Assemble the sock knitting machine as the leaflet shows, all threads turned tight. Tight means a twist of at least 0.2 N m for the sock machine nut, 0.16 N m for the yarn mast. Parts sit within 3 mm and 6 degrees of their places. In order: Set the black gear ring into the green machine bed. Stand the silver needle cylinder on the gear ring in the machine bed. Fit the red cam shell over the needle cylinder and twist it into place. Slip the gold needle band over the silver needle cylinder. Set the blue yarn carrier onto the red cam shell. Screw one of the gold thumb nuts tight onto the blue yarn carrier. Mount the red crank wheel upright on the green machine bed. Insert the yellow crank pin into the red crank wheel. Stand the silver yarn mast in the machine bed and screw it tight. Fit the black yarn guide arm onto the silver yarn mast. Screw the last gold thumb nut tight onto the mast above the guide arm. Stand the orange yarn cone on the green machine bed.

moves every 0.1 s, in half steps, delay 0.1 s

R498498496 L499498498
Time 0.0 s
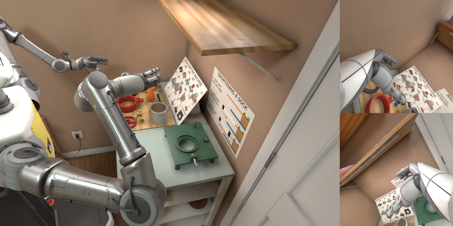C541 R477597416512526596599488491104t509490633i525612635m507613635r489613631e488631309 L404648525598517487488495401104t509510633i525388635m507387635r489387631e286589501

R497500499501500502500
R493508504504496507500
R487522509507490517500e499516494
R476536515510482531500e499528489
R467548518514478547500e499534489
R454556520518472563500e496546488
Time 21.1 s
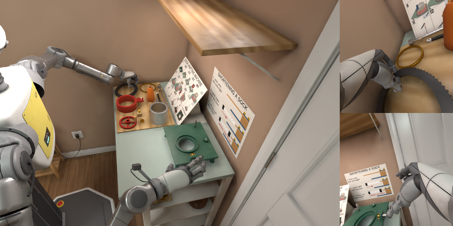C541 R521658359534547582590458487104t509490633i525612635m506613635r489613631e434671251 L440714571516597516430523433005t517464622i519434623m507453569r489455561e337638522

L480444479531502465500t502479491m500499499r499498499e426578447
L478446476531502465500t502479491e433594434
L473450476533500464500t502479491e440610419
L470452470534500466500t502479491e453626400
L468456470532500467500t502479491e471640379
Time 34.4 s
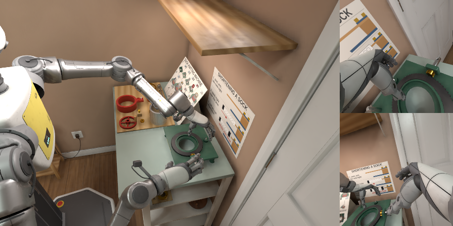C541 R520660363531549582591459490098t509494634i525608636m506608635r489608631e437672253 L546692423510599495403511524092t510503634i525396636m506393635r489393631e441629478

R479526604490486510500t502510500i500490500m500489500r500490500e572504559 L441432577486484503500t501491500i500510500m500511500r500511500
R479526604490486510500t502511500i500489500m500489500r500489500e574502565 L440434578486484503500t502490500i500511500m500511500r500510500
R481526603490486510500t502511500i500489500m500489500r500489500e570504571 L437442582486484503500t502490500i500511500m500511500r500510500
R481528603491488512500t502511500i500489500m500489500r500489500e565506579 L433450586485482501500t501491500i500505500m500505500r500505500
R481526603491488512500t500506500i500497500m500498500r500495500 L428464591483482502500t501497500i500504500m500505500r500505500
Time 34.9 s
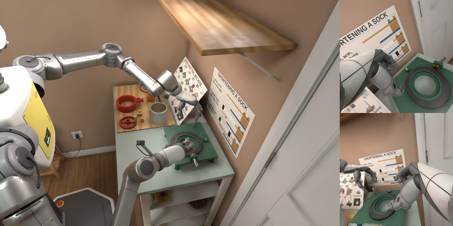C541 R515668392516558580595468505061t512512634i525589636m506589635r489590631e454675269 L531675444510598484401512507057t512487634i525414636m506412635r489411631e426621500

R479526604490486510500t500499500m500499500r500499500 L428474593482482505500t500497500m500504500r500504500
R479526604490486510500t500499500i500498500m500498500r500498500 L428486593482480505500t500497500i500503500m500502500
R481528603490486510500t500502500i500498500m500499500r500498500e548498590 L428494593483480502500t500501500i500501500r500501500e410488553
R482528601490488510500t501514499i500492499m500497499e546492589 L426498594483480502500t500499500i500499500m501500500
R483528603490488510500t500502500i500499500m500498500e540490592 L426500594483480502500i500499500
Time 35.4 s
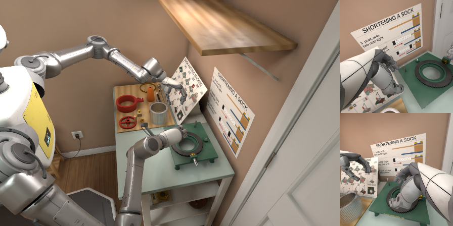C541 R510676419501566575596478518053t513516634i525585636m506585635r489585631e467676291 L513670468513595471401510488050t513483634i525417636m506415635r489415631e403618517

R483528603490488510500t500499500m500499500e533490596 L427502592484480504500m500501500
R481528603490486510500e530488598 L428506591484482504500
R482526601492488511500e525486598 L431520587483482502500
R482526601492488511500 L435536585485482501500
R483526600491488509500 L441556575486484503500
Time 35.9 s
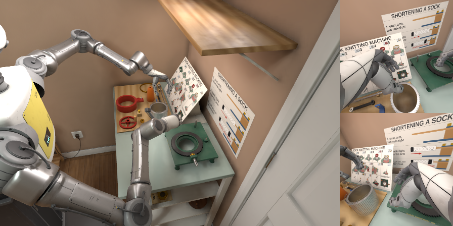C541 R505684446486571569595490530050t513518634i525584636m506584635r489584631e475673315 L495673491517590460405505470049t513482634i525416635m506416635r489415631e379614525

R483528600491488509500 L446570565488486502500
R486524585491490509500e508474587 L459572550492488502500
R489518565495492507500e507474569 L471562534494492501500
R496508534497496504500e504484541 L485538515
R499502510 L494516501500498500500
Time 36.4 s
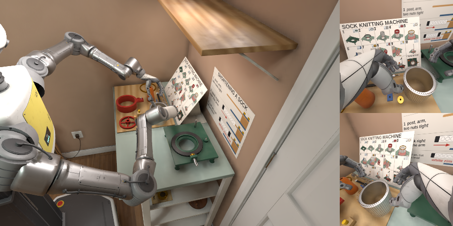C541 R501691468474574561592500540050t513518634i525584636m506584635r489584631e478668337 L485690506520586454408500461049t513482634i525416635m506416635r489415631e367619527

hold
hold
hold
hold
hold
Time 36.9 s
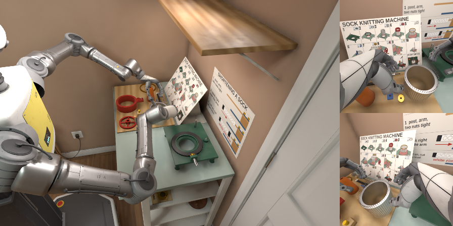C541 R501691468473574561592500540050t513518634i525584636m506584635r489584631e478667339 L485691506520587454408500460049t513482634i525416635m506416635r489415631e366620527

L501498493
hold
hold
hold
R496522502 L499522494
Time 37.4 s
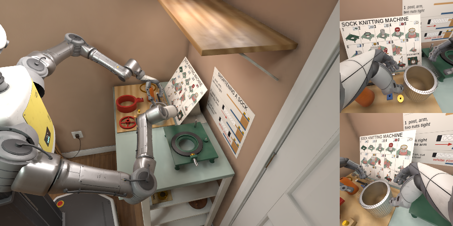C541 R501691468474574561592500540050t513518634i525584636m506584635r489584631e478667339 L485691505520587454408500460049t513482634i525416635m506416635r489415631e367620527

R496546505 L501548490
R495560507 L504562486
R496554509500500500500 L505556484
R491538514 L504538482
R490520515 L505520479
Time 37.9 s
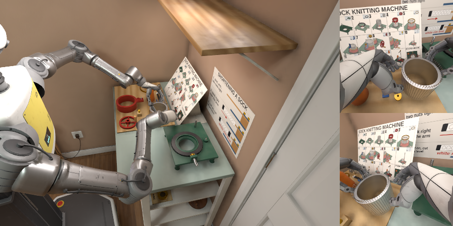C541 R500701470473574561592500540050t513518634i525584636m506584635r489584631e474672341 L486702503520587454408500460049t513482634i525416635m506416635r489415631e369629525

R490506515 L507506478
R493500513 L507500480
R493498513 L507498483
R491496512 L507498480
R489496513
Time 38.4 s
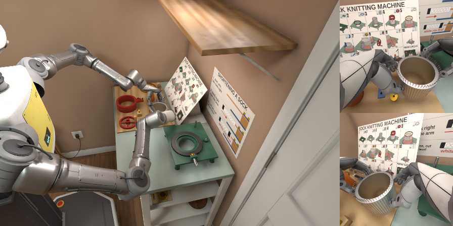C541 R499705474473575561592500540053t513515634i525584636m506584635r489584631e472674345 L487705500520587455408500460050t513483634i525416635m506416635r489415631e370634524

R490496510i500499500
Rt501508500i500496500m500499500 L504498482
Rt501510500m500498500r500494500 Lt500498500
R490494510t501510500 L504494482t500497500
R490480510t501510500i500496499e502492512 L504480482
R490462510t501510500m500499500 L505462484i501501500
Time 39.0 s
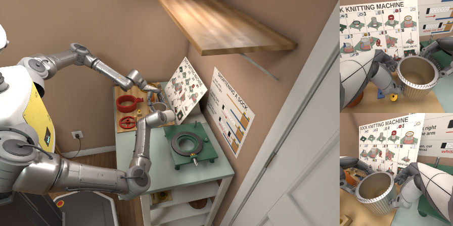C541 R499705474473575560591500541053t513514634i525583636m506583635r489580631e472673345 L487705499519587455408500461051t513484634i524416635m506416635r489415631e370634524

R490444510t501510499i500496499r500499500 L505446484t500495500i500503500m500501500r500503500
R489440508t501510499 L504442482t501490499i500506499m500502499r500506500
R489456508t501510499 L504460482t501485498i500508499m500503499e506476503
Rt501508500 L504480482t501484498i500509499m500503499e513494500
Rt501507500i500498500 L505492484t501485498i500508499m500502500
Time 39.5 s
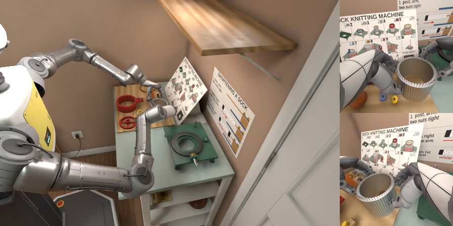C541 R499696474473575560591500541051t513514634i524582635m506582635r489578631e475669345 L488696499519587455408500461052t513485634i524415635m506418635r489419631e369627526

Rt501506500m500501500 Lt501487498
R489486506t501505500i501499500 L506488481t501490499i500506499m500499500
R498464492 L514466467t500492500i500505500m500499501
R512442475 L525444450t500493500m500498501
R525434457504500498500t501507500i501497500e534468466 L538434432499498498500t500494500i501504500
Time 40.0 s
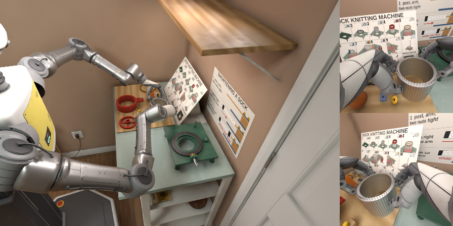C541 R499694473473575560591500541053t513514634i524583635m506582635r489578631e476668344 L488694498519587455408500461051t513484634i524416635m506419635r489421631e370626526

R532442446t501509500i500496500m500499500e533466452 L545442419498498496500i501503500
R539458438504500498500t501511499i500495500e527474445 L550458412500498496500t500495500
R540472435504498500500t501511499 L553476408500496496500i501502500
R542486430504498498500t501511499m500499500 L554486405
R543490429t501510499 L554490403498498496500i501503500
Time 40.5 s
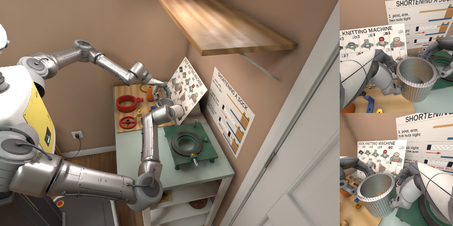C541 R510683458474575561591498542052t513514634i524583636m506582635r489578631e484661329 L499683483521587456409502459052t513485634i524416636m506418635r489421631e380629523

R542494430504500498500t501509499i501496499 L553492404500498496500t501493500e577540465
R542492430t501507500m500501500 L553492404t501492499
R543492429504500498500i501497500e509474441 L553492404499498494500t501492499
R543492429504500498500 L553492404
R543492432504498498500t501509500i501496500 L554492405500496496500t501493500
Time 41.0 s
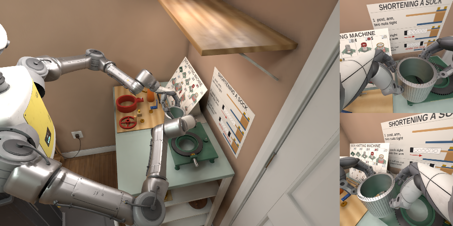C541 R523683438475575561590495543053t513514634i524583635m506582635r489578631e486657310 L511683463524587457409504458052t513485634i524416636m506418635r489421631e397638516

R543492432504498498500m500499500 L554492405500496496500
R543492432t501509499 L552492406e577526440
R540494435504500498500t501508499 L548494408500498496500e572522441
R527504454t501508499 L538504427t501493499e556524447
R514516475t501507500m500501500 L524516448498498496500e535526459
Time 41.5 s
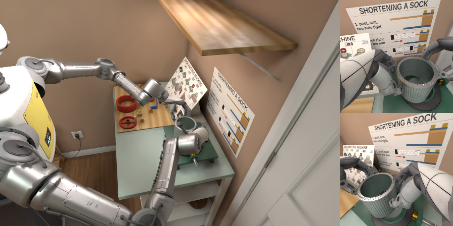C541 R536683418475575562589493544052t513514634i524584636m506581635r489578631e487648295 L524683443526587459410507457052t513486634i524416636m506418635r489421631e413645503

R500514496 L511512469
hold
Lt501492500
Rt501509500 Lt501491500
Rm500499500 Lt501491500
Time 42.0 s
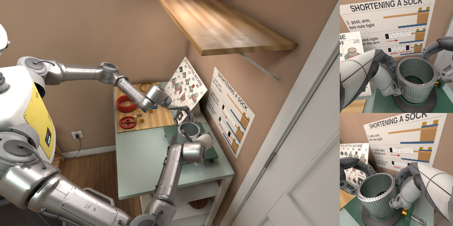C541 R539686413476575562589493544053t513514634i524583636m506582635r489578631e486648292 L527686438527587459410507456053t513486634i524416636m506418635r489421631e417648499

R490498515504500498500 L501498488498500496500t501492499i500503499
R487504518504500495500t501509499 L500504491499500494500t501492499
R486508517t501508499 L498508492
R487510514t501508499m500501500 L499510489t501491500
R489510513t501507500 L501508488t501489500i501504500m500501500
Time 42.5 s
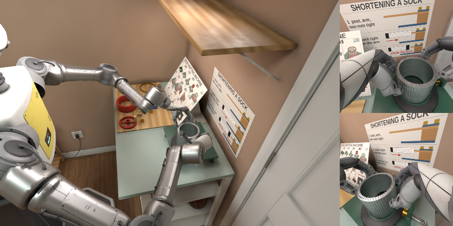C541 R539688414477575562589490545052t513514634i524583636m506581635r489578631e485650292 L527688438529587459410510457052t513486634i524416635m506418635r489421631e416650499

R491508512i500497500 L502506487i501505500
L502500487t501489499
Rt501508500i500496500 L500496487t501490499i501504500
L500496487499498498500t501492499
Ri501495499 Lt501493500i501503500m500499500
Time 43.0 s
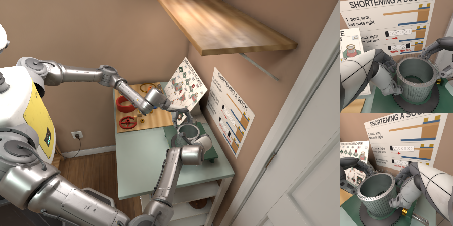C541 R539690414477575562589490545053t513514634i524584636m506582635r489578631e485651293 L527691439529587459410510457051t513485634i524416636m506419635r489421631e415652498

Rt501508499 Lt500495500
R490496510t500506500i501497500 L501494488i500503500
R491494505t500502500i500499500 L496494493t500497500i500501500m500497500r500498500
R495492496t500499500i500500501 L491494500t500501500i501497500m500494500r500492500
R499492489i500501500m500501500r500501500 L486492508t500503500i501495500m500493500r500489500
R502488483t500499500m500502500r500502500 L484488513i501495500
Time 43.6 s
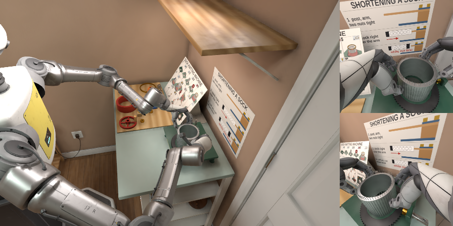C541 R539690413477574563589490545053t513514634i524584636m506582635r489578631e485651292 L526690439529586459410510457055t513486634i525414636m506414635r489416631e414652499

R504472482t500498500i500503500m500505500r500505500 L487474514m500497500
R504450486t499496500i500505500m500507500r500510500 L491450512e501466518
R501422490t500498500i501505500r500511500e518444488 L492422511e507446521
R501404493 L493404508e510438522
R501408493 L493408504e511444517
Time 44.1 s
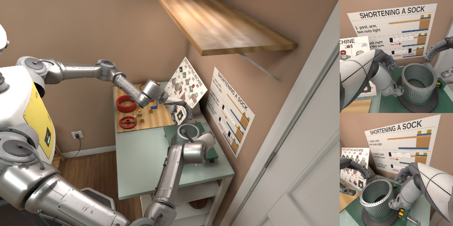C541 R540678410477574563589490544063t512511634i524590636m506589635r489589631e486645288 L524678442530586459411510456062t512488634i525410636m506410635r489410631e413646503

R499428494 L495428503e510456510
R498460496 L496460502e507472505
L498484501e504490500
hold
hold
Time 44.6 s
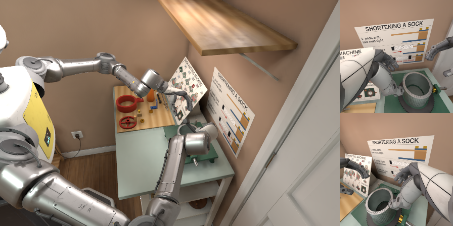C541 R541666409477574563589490544063t512511634i525590636m506590635r489591631e488635286 L524666443530586459411510456062t512488634i525410636m506410635r489410631e414636506

hold
hold
R496496500 L496498500
hold
R496498502 L496498502
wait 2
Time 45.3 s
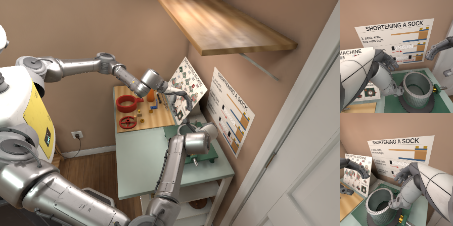C541 R541666409477574563589490544063t512511634i525590636m506590635r489591631e488635286 L523666443530586459411510456062t512488634i525410636m506410635r489410631e414637506

hold
R472500524498498501500t500501500i500499500r500499500 L472506524
R444502553496498500500 L445514550501500502500
R423502576495498498500 L425522572502502504500
R415502582495498498500 L420524579502502504500e414484551
R413506583495496498500 L417528581500502504500
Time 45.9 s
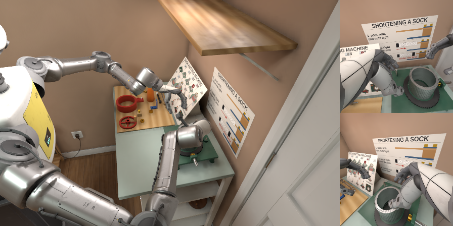C541 R534667415476575561589491545062t512512634i525590636m506590635r489590631e489640292 L517668449529587460411510456062t512488634i525410636m506410635r489410631e404637512

R415506582495496498500 L418528580500502504500
R415504582493496499500e507522580 L418526580503502505500
R413500583e507516585 L417526581
R415498582496496500500 L416526579502500504500
R415500582493496499500 L417528579503500505500
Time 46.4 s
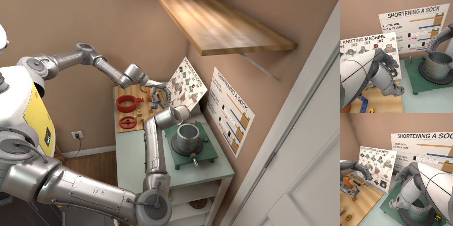C541 R510668439475579556587493548062t512512634i525590636m506590635r489590631e491647310 L494676473526588461410507458062t512488634i525410636m506410635r489410631e378631523

R415498582493496499500 L419526578503502505500
R416500579495498498500 L419526578e419450510
R416502579496498500500 L417526579502500504500
R416508579496496500500e482502598 L417526579503500505500
R417520579495496498500 L419526578503502505500
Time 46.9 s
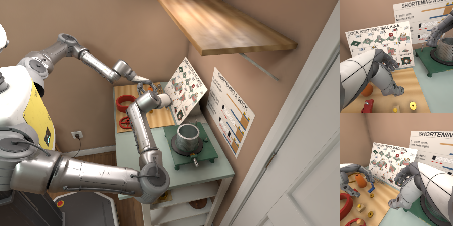C541 R489669461474582551586496551062t512512634i525590636m506590635r489590631e489651335 L473684494523590462409505458062t512488634i525410636m506410635r489410631e355620527

R420532575495498498500 L420526579
R424544570496498500500 L420526579502500504500
R428554568496498500500e456522578 L417526579503500505500
R430562565496498500500e451522574 L417526579503502505500
R435564560496498497500e448524569 L422524574502502504500
